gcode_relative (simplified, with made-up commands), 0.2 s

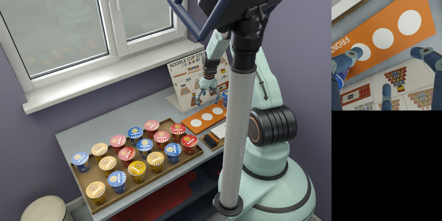R 506 -189 127, 3 1 -100, 85 53 3, 91, tips 0 -53 147, 46 26 146, -47 27 147. Base. Camera -343 583 1014, 65 -39 -65, -55 -84 -4

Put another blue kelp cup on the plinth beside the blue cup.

G91 G1 X3.0 Y57.8 Z-0.1 A0.8 B-0.7 C1.0 S90.7
